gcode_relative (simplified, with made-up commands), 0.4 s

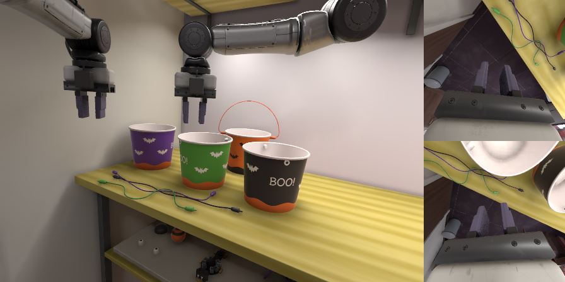R 136 -111 216, 0 0 -100, 0 -100 0, 27. L 164 131 216, 0 1 -100, 0 -100 -1, 26. Base. Camera -407 -73 275, 97 -15 -21, -15 -99 6

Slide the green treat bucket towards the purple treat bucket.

T1 G91 G1 X17.5 Y0.4 Z-12.1 A-4.2 B0.0 C18.5 S26.6
T2 G91 G1 X-11.5 Y18.5 Z-0.1
